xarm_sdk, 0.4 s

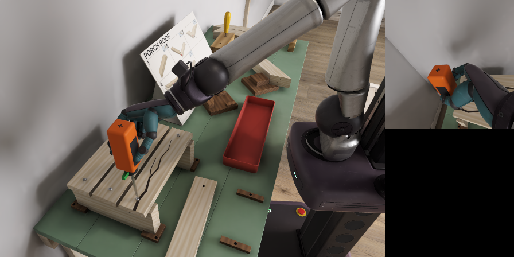R 574 207 290, 28 77 -58, 94 -34 0, 36, tips 18 19 125, 24 69 125, 6 70 125, -10 43 56, -22 41 51. Base. Camera 420 599 721, 3 -74 -67, -100 -5 0
arm.set_servo_cartesian([574.2, 206.8, 290.4, 180.0, -54.8, 69.9])
arm.set_gripper_position(320)
arm.move_thumb(18.4, 18.6, 124.6)
arm.move_index(24.2, 69.4, 124.9)
arm.move_middle(6.2, 70.1, 124.9)
arm.move_ring(-9.9, 43.2, 55.6)
arm.move_little(-21.7, 41.5, 50.9)
base.move(0.0, 0.0, 0.0)

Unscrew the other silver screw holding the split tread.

arm.set_servo_cartesian([573.6, 206.8, 287.5, 179.8, -54.9, 70.0])
arm.set_gripper_position(188)
arm.move_thumb(21.5, 51.8, 114.6)
arm.move_index(22.2, 53.4, 120.3)
arm.move_middle(5.4, 56.1, 119.1)
arm.move_ring(-10.1, 43.5, 55.4)
arm.move_little(-21.3, 41.5, 50.9)
